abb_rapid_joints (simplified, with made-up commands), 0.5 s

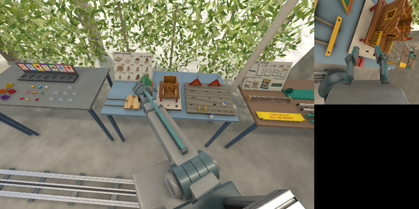R joints -6 82 56 57 -40 -66 8, 694 -70 163, 35 -56 -75, 4 -79 61, 44. Torso joints 707. Base. Camera 25 144 909, 58 -21 -79, -34 -94 0
MoveAbsJ [-5.8,81.7,56.3,56.9,-40.2,-66.5,8.3], v10, fine, tool0;
g_MoveTo 43.8;
Set_torso [706.7];
Set_base [0.0,0.0,0.0];

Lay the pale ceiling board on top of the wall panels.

MoveAbsJ [-25.4,72.1,57.6,58.1,-76.7,-63.1,18.4], v300, fine, tool0;
Set_base [0.1,0.3,0.0];
